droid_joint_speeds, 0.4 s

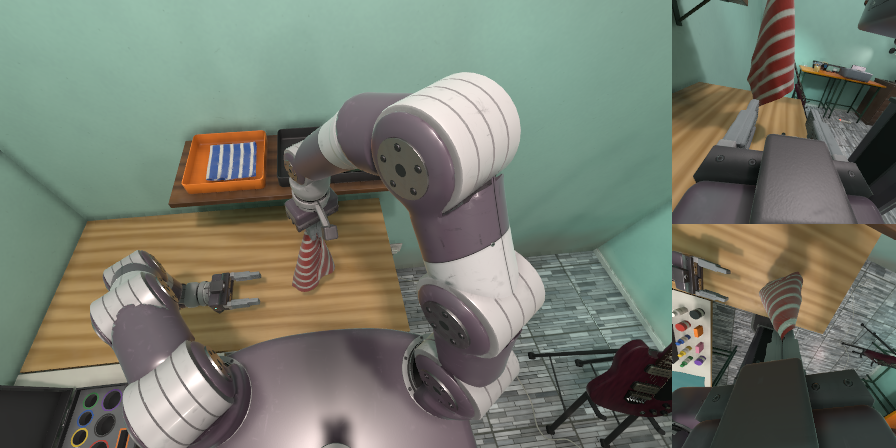R joints -32 19 6 113 0 40 3, 372 7 1170, 3 2 -100, 49 -87 0, 5. L joints 38 95 19 57 -127 -97 7, 353 192 925, 0 -100 3, -100 0 0, 69. Torso joints 866. Base. Head -6 56. Camera 13 -5 1730, 55 -6 -83, -10 -99 0

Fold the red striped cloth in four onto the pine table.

[0.02, 0.01, 0.01, -0.03, 0.01, -0.01, 0.63, 0.97, 0.00, 0.00, 0.00, 0.00, 0.00, 0.00, 0.00, 0.27, 0.000, 0.000, 0.000, 0.000, 0.00, 0.00]
